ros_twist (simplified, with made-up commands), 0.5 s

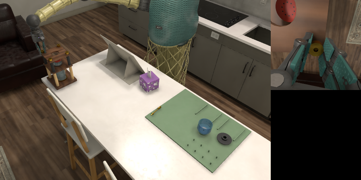R 929 -598 288, 0 0 -100, 85 -52 0, 24. Base. Camera 1840 762 1250, -63 -38 -67, -52 85 1

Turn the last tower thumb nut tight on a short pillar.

twist: {linear: {x: -0.001, y: 0.000, z: 0.000}, angular: {x: 0.00, y: 0.00, z: 0.50}}
gripper: {position: 0.000}
cmd_vel: {linear: {x: 0.000, y: 0.000}, angular: {z: 0.000}}
